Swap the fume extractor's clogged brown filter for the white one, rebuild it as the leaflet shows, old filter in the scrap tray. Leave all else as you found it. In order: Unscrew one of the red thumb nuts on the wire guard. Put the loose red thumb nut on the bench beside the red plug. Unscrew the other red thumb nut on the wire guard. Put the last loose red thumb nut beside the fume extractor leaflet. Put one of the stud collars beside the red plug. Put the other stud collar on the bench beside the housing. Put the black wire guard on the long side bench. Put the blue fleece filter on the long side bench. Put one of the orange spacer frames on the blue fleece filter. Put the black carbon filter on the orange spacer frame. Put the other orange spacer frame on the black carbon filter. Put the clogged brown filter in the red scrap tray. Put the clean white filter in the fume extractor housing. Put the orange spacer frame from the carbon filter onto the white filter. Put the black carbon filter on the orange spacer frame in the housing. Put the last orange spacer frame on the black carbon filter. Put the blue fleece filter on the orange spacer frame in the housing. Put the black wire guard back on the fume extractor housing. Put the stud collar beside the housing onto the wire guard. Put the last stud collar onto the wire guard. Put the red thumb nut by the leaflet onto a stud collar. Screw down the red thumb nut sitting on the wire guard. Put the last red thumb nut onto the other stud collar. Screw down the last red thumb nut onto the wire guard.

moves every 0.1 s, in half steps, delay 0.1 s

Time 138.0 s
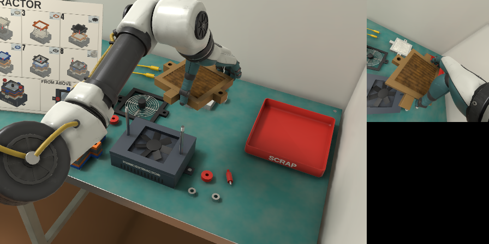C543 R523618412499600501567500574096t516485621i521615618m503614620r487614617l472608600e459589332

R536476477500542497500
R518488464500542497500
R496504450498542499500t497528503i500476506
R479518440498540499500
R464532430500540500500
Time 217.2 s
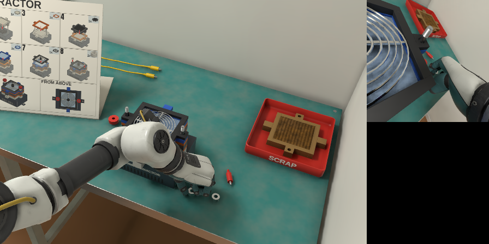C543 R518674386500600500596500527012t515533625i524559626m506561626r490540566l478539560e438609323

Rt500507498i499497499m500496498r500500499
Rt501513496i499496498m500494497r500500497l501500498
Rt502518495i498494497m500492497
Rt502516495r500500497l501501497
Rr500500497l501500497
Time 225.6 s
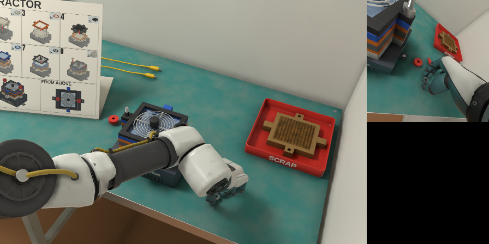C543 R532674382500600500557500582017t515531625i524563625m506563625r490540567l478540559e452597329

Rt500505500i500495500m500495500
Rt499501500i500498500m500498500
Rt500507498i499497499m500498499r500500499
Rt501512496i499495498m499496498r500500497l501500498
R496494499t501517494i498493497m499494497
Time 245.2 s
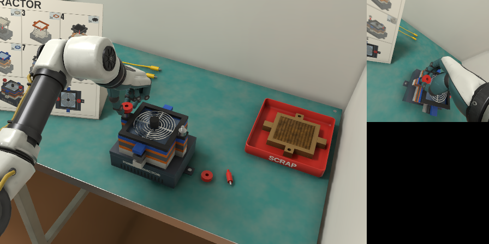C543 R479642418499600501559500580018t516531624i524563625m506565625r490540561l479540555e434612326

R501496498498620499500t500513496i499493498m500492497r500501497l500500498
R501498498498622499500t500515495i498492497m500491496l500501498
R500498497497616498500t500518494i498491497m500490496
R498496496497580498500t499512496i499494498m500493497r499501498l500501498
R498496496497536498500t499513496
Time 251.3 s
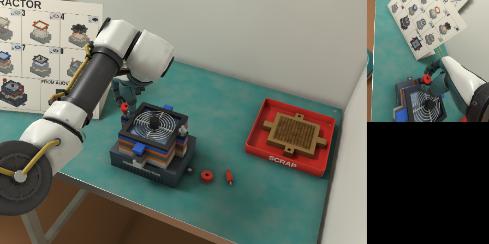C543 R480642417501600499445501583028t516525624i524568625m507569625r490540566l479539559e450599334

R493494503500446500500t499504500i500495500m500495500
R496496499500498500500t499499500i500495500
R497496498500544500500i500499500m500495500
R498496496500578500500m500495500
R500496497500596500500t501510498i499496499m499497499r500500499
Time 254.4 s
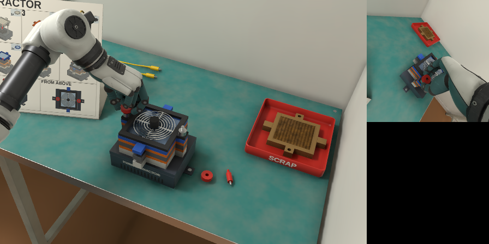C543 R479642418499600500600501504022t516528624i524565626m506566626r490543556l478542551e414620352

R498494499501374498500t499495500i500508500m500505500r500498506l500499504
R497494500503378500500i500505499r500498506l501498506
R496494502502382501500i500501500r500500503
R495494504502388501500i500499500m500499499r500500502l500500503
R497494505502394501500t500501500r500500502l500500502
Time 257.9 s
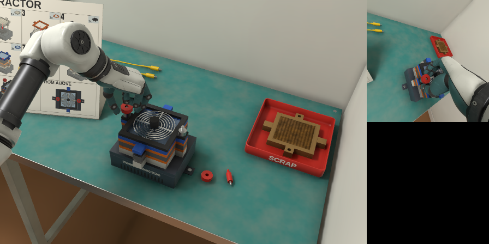C543 R479642417500600499588500548031t516523624i524570625m506570625r490541559l479540553e421619339

R496496502502384501500t500501500
R496494502502390501500t500501500r500500502
R496494502502396501500r500500502l500500502
R498494503503398502500r500500502
R498494503503400502500r500500502
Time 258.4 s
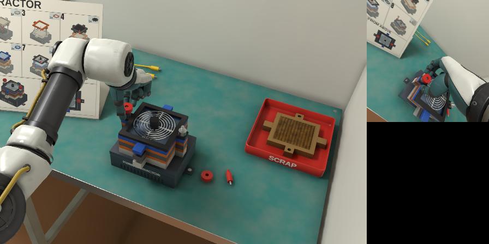C543 R479642417501600498512502599035t515522624i523572625m506572625r490540563l478539557e443605323

R499494502503400502500t500505500i500496500m500495500r500500503l501500502
R499494502502396501500r500500502
R498494503502392501500i500496500m500495500
R495494504502412501500t500504500i500496500m500499500
R496494502500442503500t500504500i500496500m500501500
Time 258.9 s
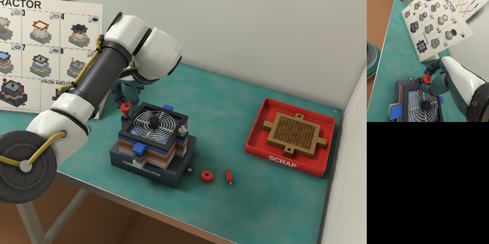C543 R479642418501600500431501573026t515526624i523568625m506567626r490540566l479539560e450599340

R496496499500494500500t500499500i500496500
R497496498500540500500i500496500
R496496495498576499500t500505499i500499500m500497499
R498496496500596500500t501514497i499497499m500493498r500500498l500501498
R497496500500604500500t501520494i499493497m500490496r500500497l500500497
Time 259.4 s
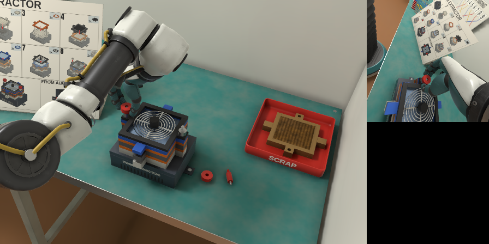C543 R479642418500600499432501574024t515526624i524564626m506568625r490540566l479539560e450599339

R499496502503600500500t502518494i499492497m500490496l501500497
R498496503501598498500i499491497r500500497l501500497
R499496502501600498500t501517495r500500497
R499496502501602498500m499490497l500500498
R499496502501604498500r500500497l500500498
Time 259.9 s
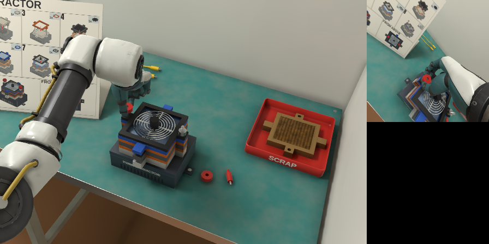C543 R479642418500600499512501599018t516531624i524564625m507566625r490540562l479539556e444604322

R499496502500608500500
R502496501498612499500r500501497l500501498
R502498501498618499500
R500496500497620498500
R500496497497622498500r499501498l500501499
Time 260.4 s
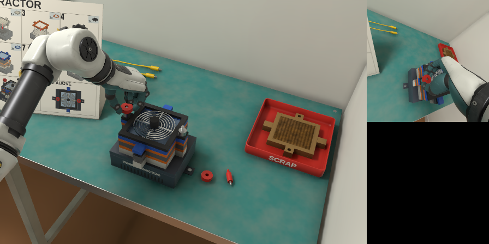C543 R479642418499600501587500549018t516531624i524563625m506565625r490541558l479540553e421619339

R500496497497596498500t500514495i499493498m500492497
R500496497498552499500t499511497i499495499m500494498l500501499
Rr500501499l500501499
hold
R498496496t500515495i499494498m500493497r500501499
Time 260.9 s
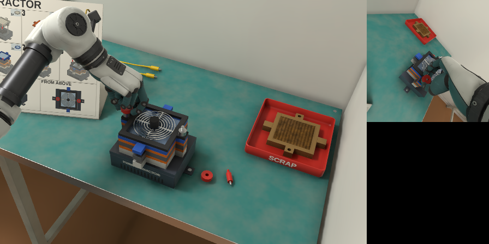C543 R479642418500600500599500486019t516530624i524563625m506565625r490542556l478541551e413619357

R498496499500500500500t500517495i499493498m500492497
hold
hold
R497496498
R498496499500500500500
hold
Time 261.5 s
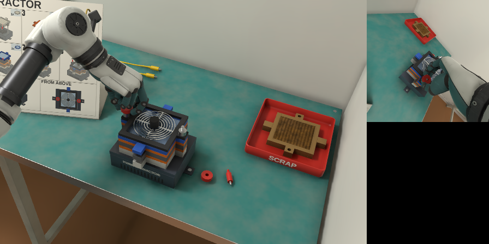C543 R479642418499600500599501485019t516530624i524563625m507565625r490543556l478542551e413619358

hold
hold
R498496499500496500500t500515495i498494498
R497496498500484497500t500507498i499497499m500496499
R498496496500468497500t500499500i500501500m500501500
R500496497500434500500t500498500i501502500m500503500
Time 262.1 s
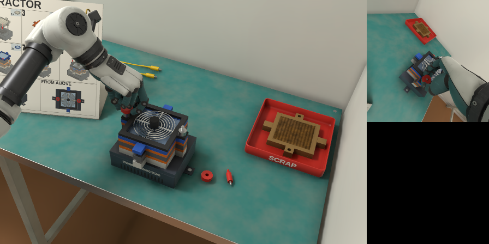C543 R479642418500600500599500488019t516530624i524563625m506565625r490543556l478542551e413619357

R500496497500402500500t499496500i500504500m500505500
R500496497500382500500t498494500i500507500m500506500r500499502l500499502
R497496498500376500500t498494500m500504500r500499503l500499503
R497496500502378501500t499496500r500498507l501498506
R496496502502382501500r500500505l500499504
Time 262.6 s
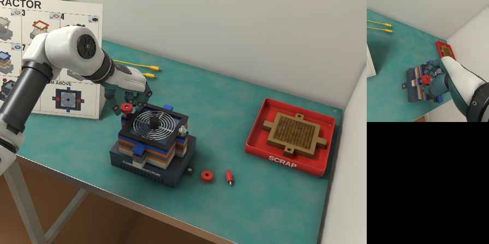C543 R480642418500600499579501561032t516523624i524570625m507571625r490542557l478541552e424618336

R496494502503390502500r500499503l500500503
R493494503503394502500r500500502l500500502
R496494502503396502500r500500502
R498494503502398501500t500501500r500500502
R499494502502398501500t500505500i499496500m500495500r500499503l501499502
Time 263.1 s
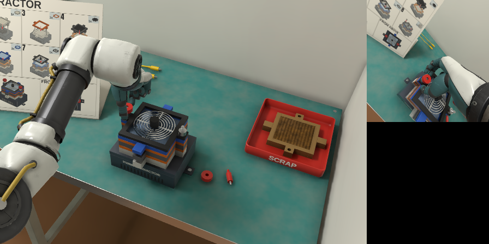C543 R479642418500600499498501600035t515522624i524571625m507572625r490541563l478540558e446603324

R496494502502396501500
R496494502502394501500t500505500i500496500m500495500
R495494504502408501500t500504500i500496500m500495500
R496494502500434503500t500504500i500496500m500495500
R496496499499482502500t500499500i500496500m500495500
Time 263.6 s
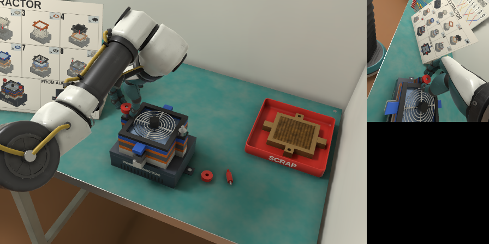C543 R479642418501600500423501564024t515527624i524567625m507566625r490540566l479539560e450599344

R496496499500532500500t499499500i500496500m500499500
R497496498501572498500t500507498i500498499m500498499r500500499
R498496496501592498500t501516496i499497499m499495498r500500497l500500498
R498496499500602500500t503523493i499494497m499490495l501500497
R497496500502602501500t502520494i498492497m499489495r500500497
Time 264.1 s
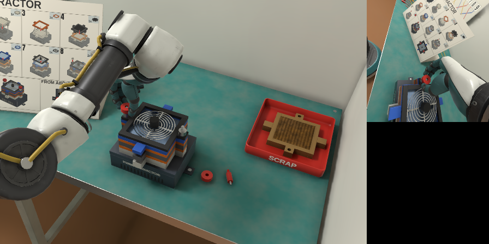C543 R479642418501600499443501582021t515528624i524564625m507565626r490540565l479539559e450600335

R496496502503600500500i499491497m500488495r500500497l501501497
R496496502501600498500r500500497
R496496502501604498500r500500497l500500498
R499496502500606500500r500500497l500500498
R499496502500608500500
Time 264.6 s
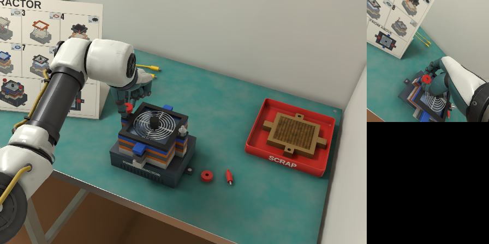C543 R479642418500600500527500596019t515530624i524563625m507564625r490540561l479540555e441607323

R499496502498614499500t502518494i498492498r500501497l500501498
R499496502498620499500
R497496500498620499500
R497496500498622499500t502519494r500501499l500501499
R497496500498596499500t501511497i499496499m499494498
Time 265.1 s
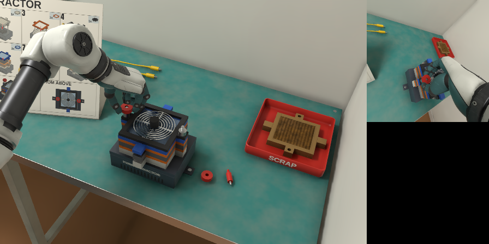C543 R479642418499600501595500533019t516529624i524563625m507564625r490540557l479540552e418620344

R497496500498544499500t500501500i500499500m500499500r500500501l500500501
R498496499497480500500t500498500i500502500m500502500r500499501l500499501
R498496499497424500500t500496500i500504500m501504500
R498496499498392499500t500494500i500507500m500507500r500500501l500499501
R497498498500380500500t499494500m500506500r500500503l500500503
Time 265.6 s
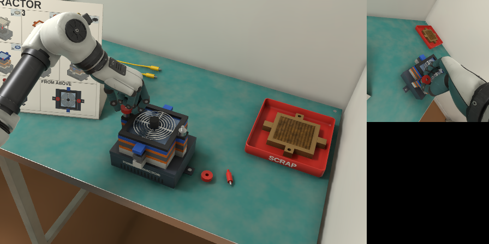C543 R479642418500600500599500514024t516526624i524565625m507566626r491540558l478540553e415620350

R496498499500378500500t499497500r500499504
R496496499502382501500l501500502
R496496502502388501500r499501504l500500502
R496496502500392503500r499501504
R496498502500398503500l500500502
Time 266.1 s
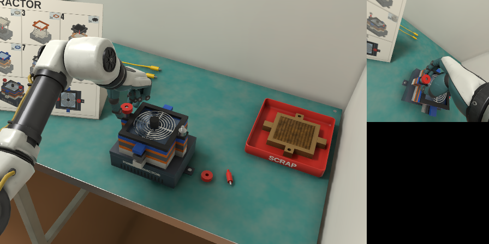C543 R479642418501600499541500591035t515522624i524571625m507572626r490539562l479540556e436610325

R497496500502400501500r500500502
R499496502502400501500l501500502
R499496502500400503500t500505500i500495500m500494500l501499502
R499496502500396503500
R497496500500396503500t500505500i500495500m500494500
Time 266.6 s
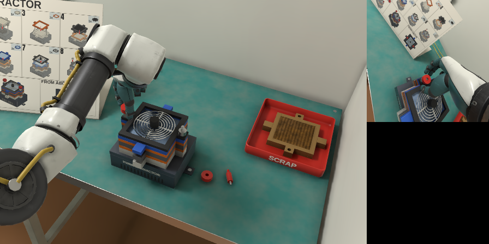C543 R479643418501600499458501591033t515522624i524570625m507571626r490540566l479540559e449600330

R496494502502418501500t500504500i500495500m500494500
R494494501499450502500t500504500i500495500m500494500
R496496499499502502500t500499500i500495500m500494500
R497496498500548500500t500502499i500499499m500498499
R498496496500582500500t501511497i499497499m499497498r500500499l500500499
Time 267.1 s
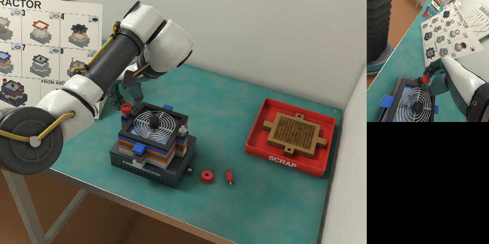C543 R479642419500600500418500557021t515526625i524563626m507562626r490540566l479539560e450599348

R498496496500598500500t502519495i498494498m499493496r500500497l500500497
R497496498500602500500t503521494i498491497m499490495l501500497
R496496499501600498500i498489496r500500497
R494496501501600498500m500489495r500500497l501501497
R494496501501604498500i499489497
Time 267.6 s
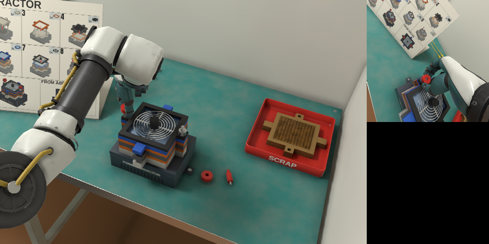C543 R479643418500600499481501598019t514529624i523564625m506563625r490540563l479539557e448601326

R494496501502606501500r500500497
R494496501503610500500t504519494r500500497l500500498
R496496502501612498500
R496496502498616499500
R496496502498620499500r500501498l500501498
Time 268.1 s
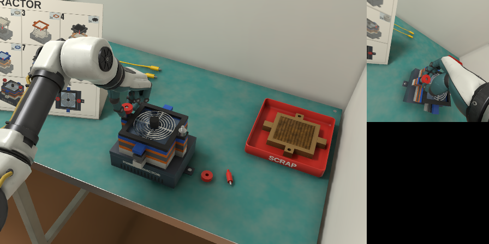C543 R479643418500600501565500576018t514529624i524563625m507563625r490540559l479540553e429615330

R496496502498624499500
R496496502498620499500
R496494502498586499500
R496494502500540497500t506519494r499501499l500501499
hold
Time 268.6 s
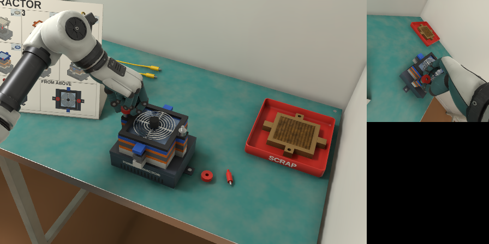C543 R479643418500600500600500491018t512529624i524563625m507563625r490541557l479541551e413619356

R497494500500502500500
Rt508519494r500502499
hold
hold
R497494500500490500500t507517495i498491497m499490496
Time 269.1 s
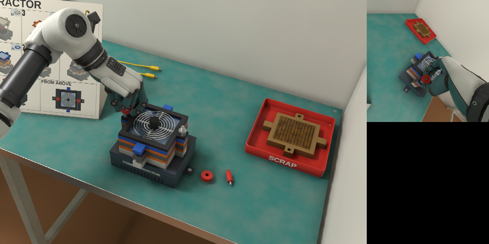C543 R479643418500600500599500487019t513529624i524563625m507563625r490543556l478542550e413619357

R497494500500472500500t503507499i499496499m500496499
R499494502500436500500t500499500i500501500m500501500r500499500
R499494502500404500500t499497500i500503500m500503500
R497494500503384500500t499496500i500504500m500505500
R497496498503380500500t499493500i500508500m500509500r500499502l501498502
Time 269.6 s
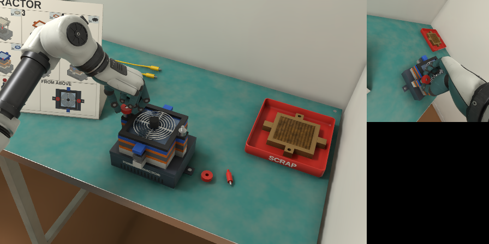C543 R479642418500600499597500526023t514527624i524565626m507564626r490542556l478542550e416620347

R497498498502382501500t501495500i500506500r500499506l501498505
R497498500500388500500t502505500i499495500m500495500r500498510l501498509
R497496500502392501500i499494500m500494500r500499508
R497496500502396501500i500494500
R500496500500410503500t500505500i500494500m500494500
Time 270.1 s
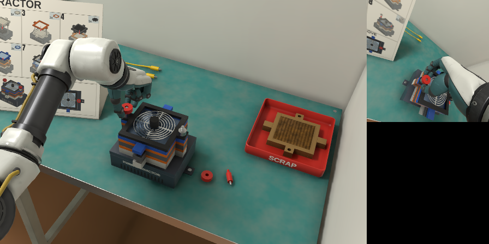C543 R479642418501600500532500595025t515526624i524566626m507566626r490540565l479539558e439608324

R500496500502432501500t500499500i500494500m500498500
R500496500502470501500t499501499i500498499
R498498499499518502500t499509497i499496498m500497498r500500499l500500499
R498500499499560502500t500518495i499493497m499493497r500500497l500500497
R498498499500586500500t501519494i498491497m499492496
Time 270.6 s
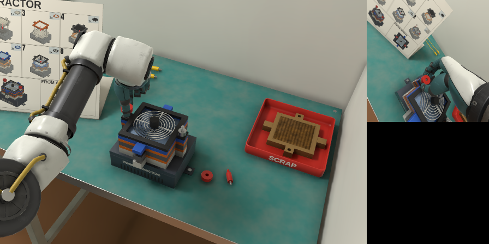C543 R479642418500600500491500600022t516527624i524564626m507564626r490540566l479539559e447601324

R497498500501600498500t502515496i499493498m499494497r500500497
R499498502498606499500t505516496i498492498m500492497r500500497l501501498
R500496500498612499500l501501498
R503496500498616499500t506516496m500490496r500500497l501501498
R501498498498618499500t506518494i498491497m499488495r500500497l500500498
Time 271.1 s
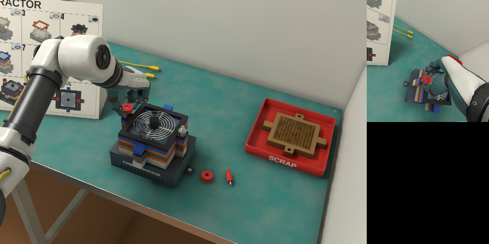C543 R479642418499600500568500574019t513530624i524562625m507565626r490540561l479540555e429616331

R501498498498620499500t505519494l500500498
R500498497497616498500t506519494r500501497l500500498
R500496497497582498500l500500498
R498496496
hold
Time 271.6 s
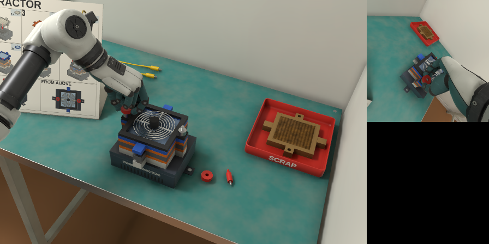C543 R479642419500600500599500490018t514530624i524561625m506565625r490541557l479540552e413619356

Rt507519494r499501499l500501499
hold
Rt504512497i499495499m500493498r500501500
R498494496t500502500i500499500m500499500r501500500l500499500
R498494496500500500500t499498500i500501500m500502500r501499501
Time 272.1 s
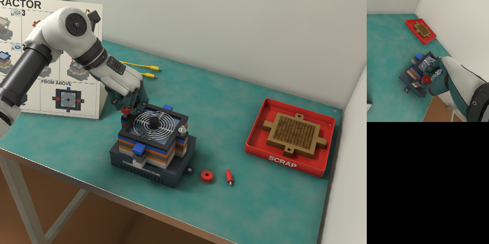C543 R479642419500600500599500487018t515530624i524562625m506565625r490542556l478541551e413619357

Rt499496500i500503500m500504500l500499501
Rt500493499i500509499m500508499r500499502
Rt500490500i500512500m500508500r500498503l500500503
Rt501494500i499510500r499499505l501499503
Ri499504500m500502500l501499506
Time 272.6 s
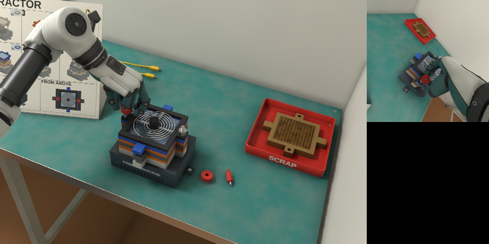C543 R479642418500600500599500486034t514522624i524570625m506572625r491540558l478540552e413619357

Rl501499504
R499496502r500500502l500500504
Rr500500502l500500502
R499496502r500500502
Rr500500502
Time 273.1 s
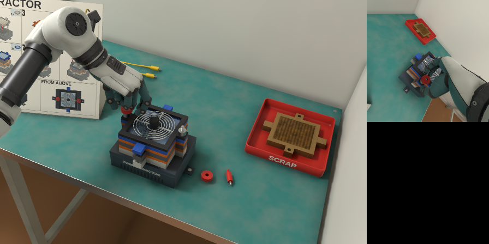C543 R479642418500600500599500487040t515519624i524574625m506574625r490539563l479539559e413619357

hold
Rr500501501
Rr500501501
R497492500
R497478500t500506500i500498500m500497500r500500499
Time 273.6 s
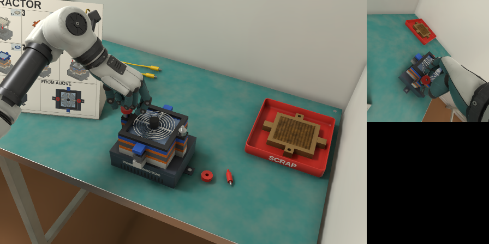C543 R479642418500600500599500487040t515519624i524574625m506574625r490540566l479539559e413619357

R498462499t500500501i500501500m500499500r500500501
R505450496500494500500t500507499i500497500m500496499r500500499
R517446490500488500500t500499500i500499500m499500500r500500501
R534452483500476500500m500501500
R550462474500466500500m500501500
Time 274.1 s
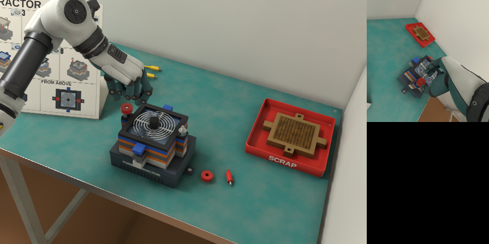C543 R481634418500600500600500491033t515524624i523572625m506571625r490540566l479539559e417618358

R558468470500460500500
R561470470500458500500
R560476471501458498500
R557486472501460498500
R557500472500460500500
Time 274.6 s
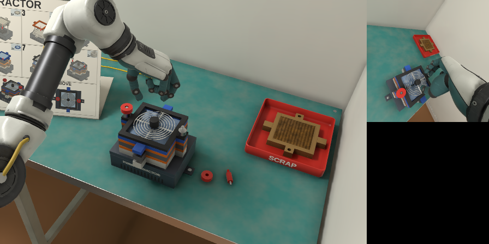C543 R495626411500600500597500523036t515522624i523572625m506572625r490540566l479539559e436611340

R560514471500458500500
R560534471500458500500
R560550471502460501500
R560566471503460500500
R561576470503460500500
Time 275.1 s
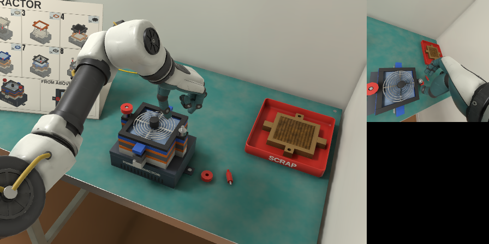C543 R510632404499600499583501555036t515521624i523572625m506572625r490540566l479539559e451596320

R560584471501458498500
R559584473501460498500
R547590479501468498500
R532590483501478498500
R513576492
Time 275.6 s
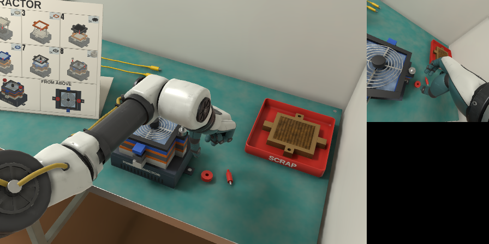C543 R525652397500600500560500580036t515521624i523572625m506572625r490540566l479539559e453595323

R502552497
R497526500
hold
hold
hold
